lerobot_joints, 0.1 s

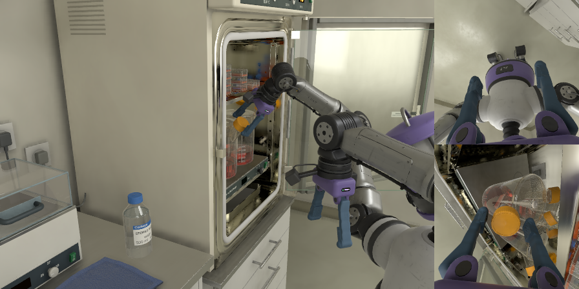R joints 29 135 5 91 -73 93 163, 312 -580 307, 46 -46 -76, 7 -83 55, 68. L joints 150 2 -98 77 -30 98 -104, 304 -52 209, 0 0 -100, 0 -100 0, 100. Torso joints 43. Camera 710 555 607, -25 -92 -30, -96 27 -1
{"right_j1.pos": 29.4, "right_j2.pos": 135.0, "right_j3.pos": 4.8, "right_j4.pos": 91.1, "right_j5.pos": -72.6, "right_j6.pos": 92.7, "right_j7.pos": 163.0, "right_grip.pos": 68, "left_j1.pos": 150.1, "left_j2.pos": 1.7, "left_j3.pos": -98.1, "left_j4.pos": 77.5, "left_j5.pos": -30.2, "left_j6.pos": 98.3, "left_j7.pos": -104.1, "left_grip.pos": 100, "t1.pos": 42.7}

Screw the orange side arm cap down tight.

{"right_j1.pos": 27.4, "right_j2.pos": 136.7, "right_j3.pos": 5.2, "right_j4.pos": 91.2, "right_j5.pos": -73.3, "right_j6.pos": 93.1, "right_j7.pos": 161.6, "right_grip.pos": 64, "left_j1.pos": 150.0, "left_j2.pos": 1.9, "left_j3.pos": -98.1, "left_j4.pos": 77.6, "left_j5.pos": -30.2, "left_j6.pos": 98.2, "left_j7.pos": -104.1, "left_grip.pos": 100, "t1.pos": 42.8}
